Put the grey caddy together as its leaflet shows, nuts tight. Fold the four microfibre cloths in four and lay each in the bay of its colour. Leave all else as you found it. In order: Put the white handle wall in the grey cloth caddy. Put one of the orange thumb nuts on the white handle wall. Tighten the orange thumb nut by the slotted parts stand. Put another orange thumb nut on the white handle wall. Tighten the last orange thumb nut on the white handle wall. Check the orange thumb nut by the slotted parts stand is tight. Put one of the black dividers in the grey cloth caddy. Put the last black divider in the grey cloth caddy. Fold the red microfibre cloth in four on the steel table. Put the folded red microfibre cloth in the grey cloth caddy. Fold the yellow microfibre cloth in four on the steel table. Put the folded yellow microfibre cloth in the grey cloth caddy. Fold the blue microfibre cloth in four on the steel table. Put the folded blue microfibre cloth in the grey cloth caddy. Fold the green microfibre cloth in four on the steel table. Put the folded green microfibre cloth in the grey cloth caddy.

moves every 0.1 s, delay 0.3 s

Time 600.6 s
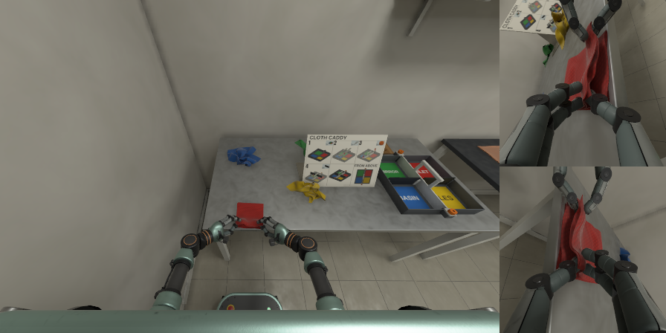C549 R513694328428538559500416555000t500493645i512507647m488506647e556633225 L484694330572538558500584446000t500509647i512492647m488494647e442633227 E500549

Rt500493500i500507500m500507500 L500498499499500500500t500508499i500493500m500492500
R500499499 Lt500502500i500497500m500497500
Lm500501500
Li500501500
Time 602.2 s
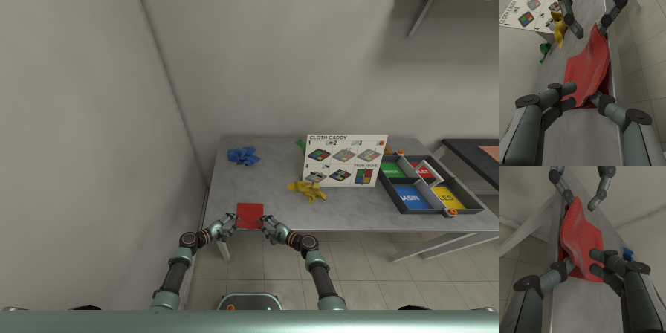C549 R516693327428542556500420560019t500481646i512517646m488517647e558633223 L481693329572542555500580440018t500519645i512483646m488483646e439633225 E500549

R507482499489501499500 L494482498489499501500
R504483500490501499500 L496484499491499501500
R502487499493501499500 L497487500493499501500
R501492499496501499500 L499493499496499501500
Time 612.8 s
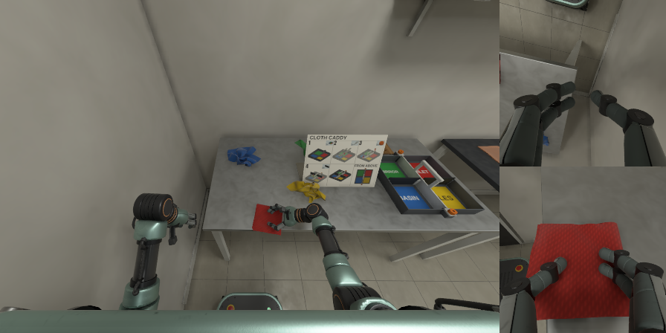C549 R527697337428566523517484597042t500470645i512529647m488529646e566631249 L438656312500598520402504483020t500519646i512482646m488482646e435633228 E500549

R527503495500494499500t500497501
R527503496500494499500
R523503496500494499500
R518503497
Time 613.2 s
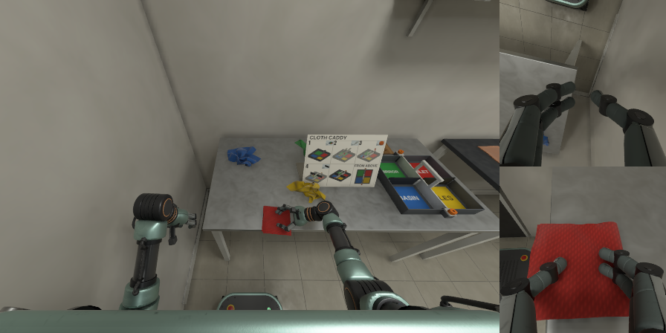C549 R539698336426566516507484598043t500469645i512529647m488529646e575629253 L438656312500598520402504483020t500519646i512482646m488482646e435633228 E500549

R511503497501498499500
Rt500497501
hold
hold
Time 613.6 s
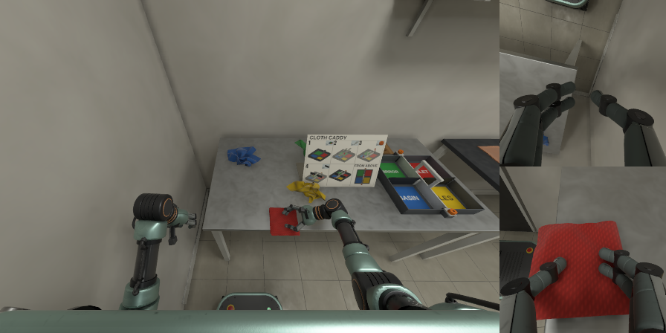C549 R546698335426566511502485599043t500469645i512529647m488529646e578627256 L438656312500598520402504483020t500519646i512482646m488482646e435633228 E500549

R502493496504500497500t500499500i500499500
R503484494507500494500
R503481489511501492500
R502484484514502491500t500501500
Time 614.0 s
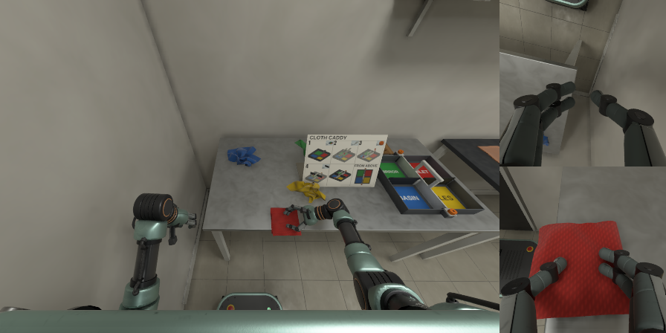C549 R547697334427567512501483599043t500469646i512529647m488529646e579628254 L438656311500598520402504483020t500519646i512482646m488482646e435633228 E500549

R501490480515504491500
R501494480515504492500
R501496481515504492500
R501497480515504492500
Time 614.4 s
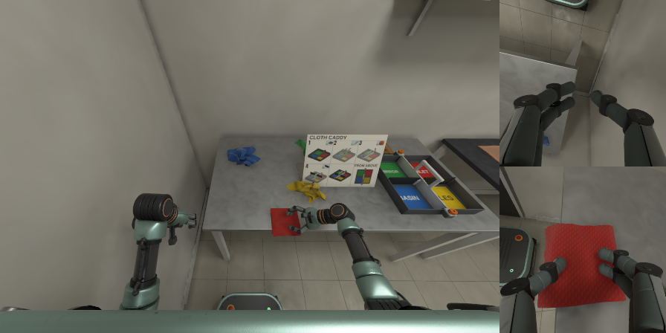C549 R548691329436572527500466594043t500469645i512529647m488529646e582630236 L438656311500598520402504483020t500519646i512482646m488482646e434633228 E500549

R501497480515504492500
R501497480515504492500
R500499481516505493500
R498502482516505494500
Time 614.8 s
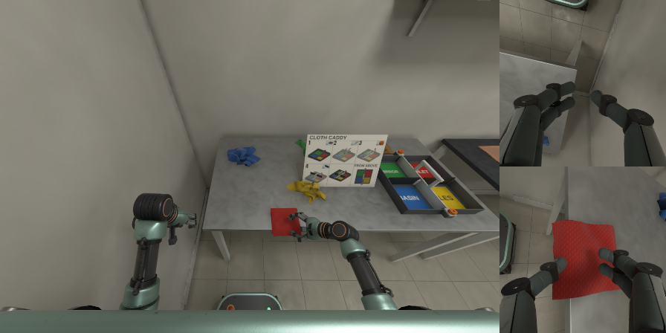C549 R549690322446571545500447585042t500470645i512529647m488529646e582628218 L438656312500598520402504483020t500519646i512482646m488482646e434633228 E500549

R497505485515505494500
R495507487515506495500
R495509487516507495500
R495509487515507495500
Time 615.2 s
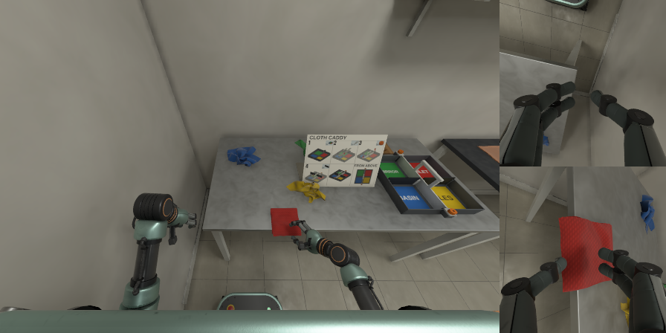C549 R549690316456564563500430571042t500470645i512529647m488529646e577626204 L438656312500598520402504483020t500519646i512482646m488482646e435633228 E500549

R496508488513506495500
R496506491511504496500
R497506493509503497500
R498508495508503497500
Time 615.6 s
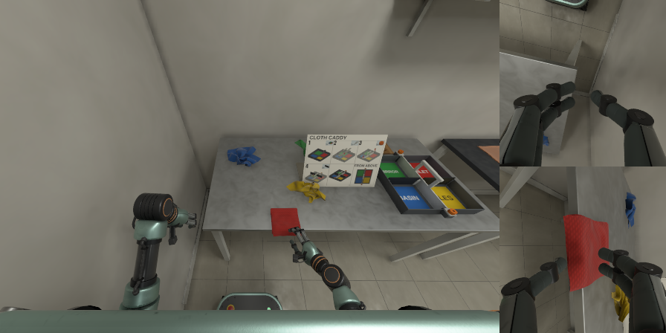C549 R548694311467552579501417555042t500470645i512529647m488529646e567624196 L438656312500598520402504483020t500519646i512482646m488482646e435633228 E500549

R499511498508503498500
R499513500507503498500
R499513501507502499500
R499513501507502499500
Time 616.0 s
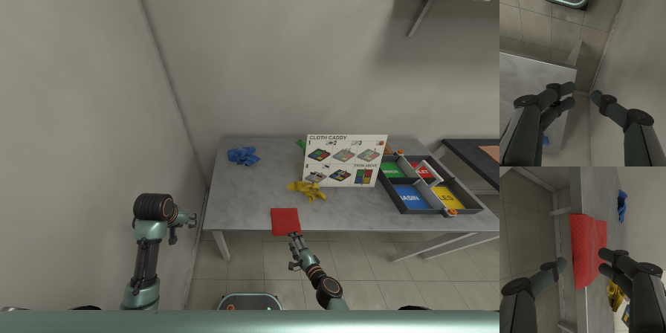C549 R547697309473543586500411545042t500470645i512529647m488529646e563624196 L438656312500598520402504483020t500519646i512482646m488482646e435633228 E500549

R500515502508503499500
R500515502508503498500
R501511501506503498500
hold
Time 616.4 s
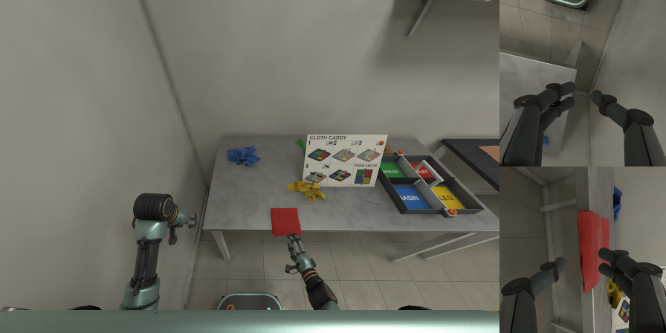C549 R547703310476535591500407536042t500470645i512529647m488529646e560626201 L438656312500598520402504483020t500519646i512482646m488482646e435633228 E500549

hold
hold
R497499508
R495500517501500501500
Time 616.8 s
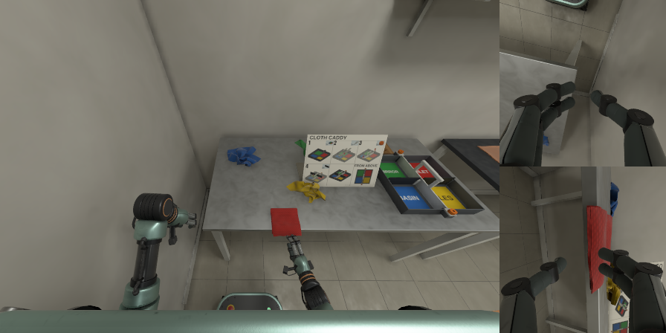C549 R547706311479531593499405531042t500470645i512529647m488529646e559628204 L438656312500598520402504483020t500519646i512482646m488482646e435633228 E500549

R494500522
R496501521
R498499518
R500497514
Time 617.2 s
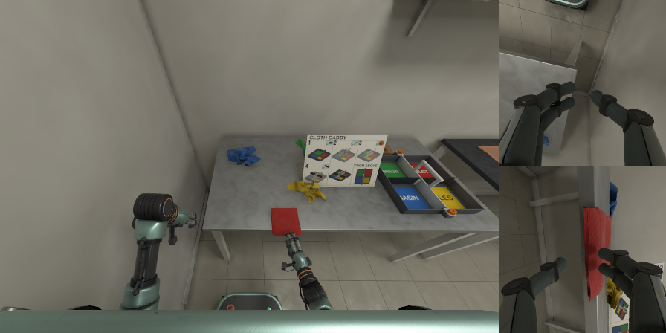C549 R545706316479529593500405530042t500470645i512529647m488529646e558629209 L438656312500598520402504483020t500519646i512482646m488482646e435633228 E500549

R500493506
R500489501
R500488498
R500487498
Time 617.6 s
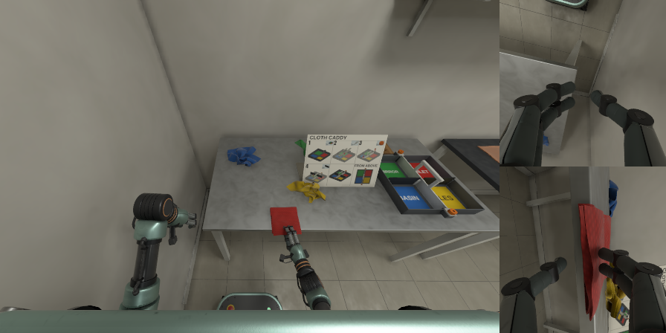C549 R545705322479529593500405530042t500470645i512529647m488529646e558630212 L438656312500598520402504483020t500519646i512482646m488482646e435633228 E500549

R500487498
R501488499
R501492499
hold
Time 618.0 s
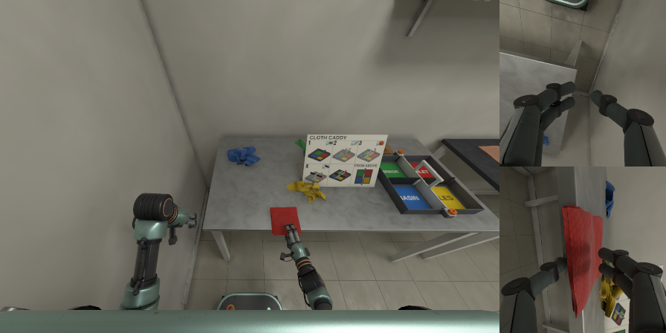C549 R545700322479530593500405530042t500470645i512529647m488529646e558629208 L438656312500598520402504483020t500519646i512482646m488482646e435633228 E500549

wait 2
R500500500t500502500i500499500m500499500
Rt500508498i500494499m500495499
R499501499t500505500i500495500m500496500
Rt500504500i500495500m500496500
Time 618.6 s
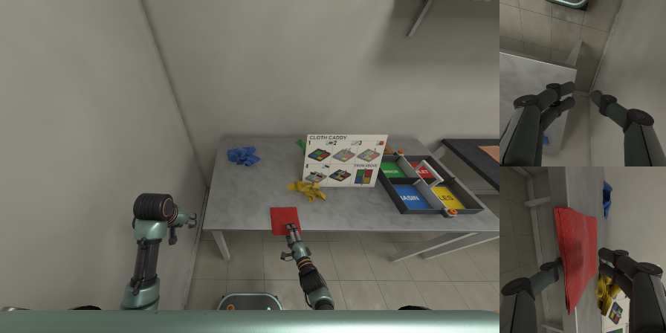C549 R545698322479530593500405530042t500470645i512529647m488529646e558629207 L438656312500598520402504483020t500519646i512482646m488482646e435633228 E500549

R500501499t500503501i500496501m500497501
Rt500504500i500496500m500496500
Rt500504500i500496500m500496500
R500500500t500505500i500495500m500496500
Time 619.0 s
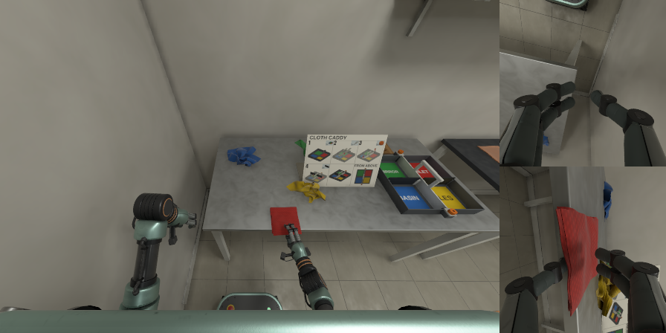C549 R545699322479530593500405530032t500475645i512523646m488525646e558629208 L438656312500598520402504483020t500519646i512482646m488482646e435633228 E500549

R500501500m500496500
Rt500504500i500495500m500496500
R500500500t500505500i500496500m500496500
R500500500500500500500t500504500m500496500
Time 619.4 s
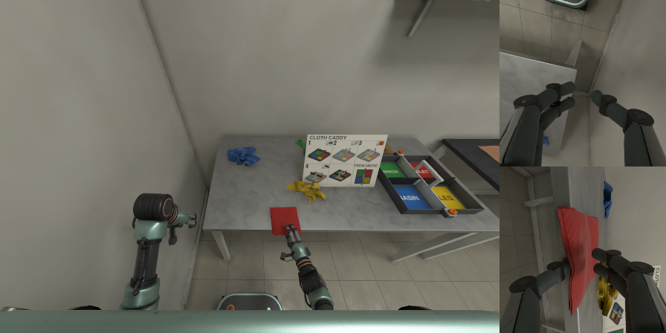C549 R545699322479530593500405531023t500480645i512519647m488521646e558629208 L438656312500598520402504483020t500519646i512482646m488482646e435633228 E500549

R500500501t500502500i500499500m500499501
Rt500507497i500495498m500496499
Rt500513495i500490496m500491497
Rt500516493i500487495m500489495
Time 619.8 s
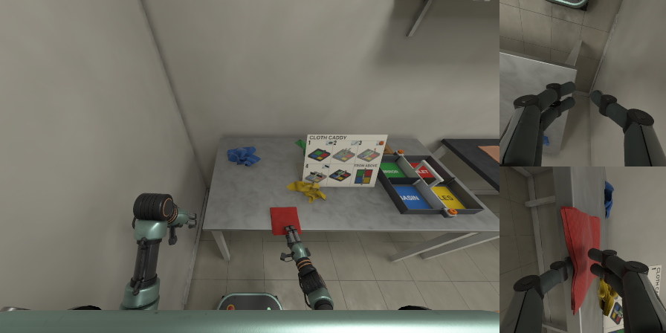C549 R545700321479530593500405531016t500483646i512514647m488516646e558629208 L438656312500598520402504483020t500519646i512482646m488482646e435633228 E500549

Rt500511495i500492497m500493497
Rt500507498i500495499m500496499
Rt500507498
hold
